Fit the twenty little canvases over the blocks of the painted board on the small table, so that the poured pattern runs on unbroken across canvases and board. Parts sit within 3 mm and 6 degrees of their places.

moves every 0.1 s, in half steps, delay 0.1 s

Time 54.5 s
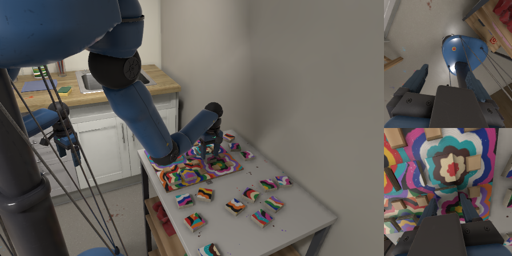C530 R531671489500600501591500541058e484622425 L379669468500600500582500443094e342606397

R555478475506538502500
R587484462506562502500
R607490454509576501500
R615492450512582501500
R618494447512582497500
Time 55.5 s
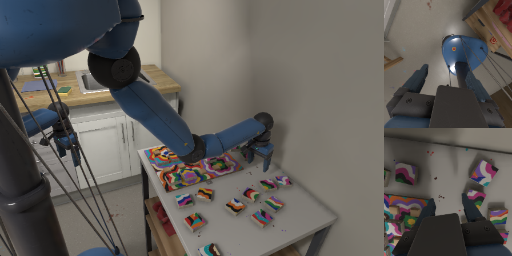C530 R587668464515598511557501418066e508613419 L379669468500600500582500443094e342606397

R604518455503574490500
R587514462503562490500
R554508477500538493500
R524502490501518496500
R508500499500508497500
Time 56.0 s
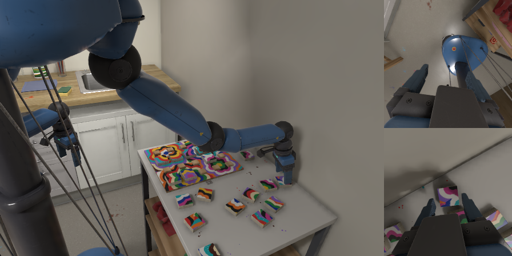C530 R607672455525597503511501401066e520603420 L379669468500600500582500443094e342606397

R503500500
hold
hold
hold
R499518502
R499532502
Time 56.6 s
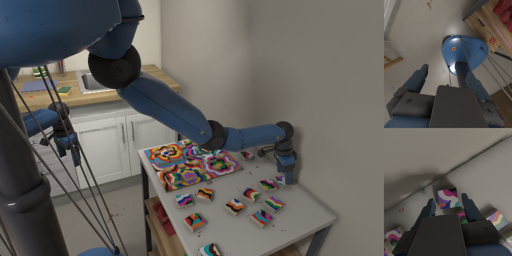C530 R607673455526597503511500401066e521602420 L379669468500600500582500443094e342606397

R500530500
R500520500500500500460
R500510500500500500460
R500504500500500500460
hold
